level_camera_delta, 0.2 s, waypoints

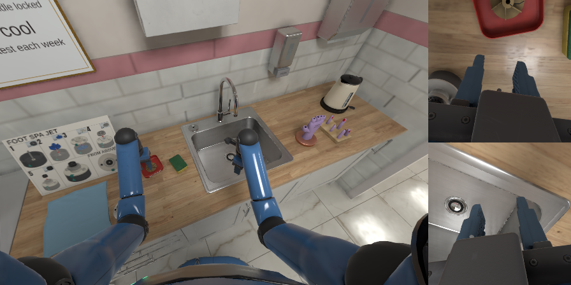R 122 717 419, 0 100 3, -55 2 -84, 44. L -327 719 421, -1 100 2, 97 1 24, 40. Base. Camera 840, 0 78 62, 100 0 0

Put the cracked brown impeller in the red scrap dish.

R500500500 L506498474503500500500 B500500500
